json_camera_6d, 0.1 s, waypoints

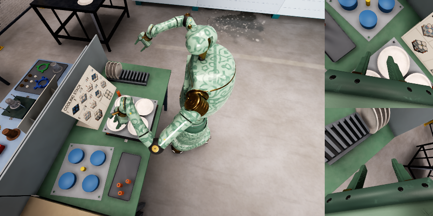R -200 -525 1308, -62 29 73, -64 -72 -27, 63. L -297 105 990, -47 62 63, -44 -78 44, 42. Base. Camera 1127, -2 -49 -87
{"right": {"position": [-0.200, -0.525, 1.308], "rotation": [-0.444, 0.635, -0.632, -0.645, -0.716, -0.267], "gripper": 0.063}, "left": {"position": [-0.297, 0.105, 0.990], "rotation": [-0.766, 0.077, -0.639, -0.444, -0.782, 0.438], "gripper": 0.042}, "base": [0.000, 0.000, 0.000]}

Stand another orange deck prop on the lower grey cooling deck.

{"right": {"position": [-0.200, -0.524, 1.308], "rotation": [-0.442, 0.635, -0.634, -0.640, -0.718, -0.273], "gripper": 0.063}, "left": {"position": [-0.275, 0.206, 0.965], "rotation": [-0.630, 0.245, -0.737, -0.678, -0.636, 0.367], "gripper": 0.042}, "base": [0.000, 0.000, 0.000]}
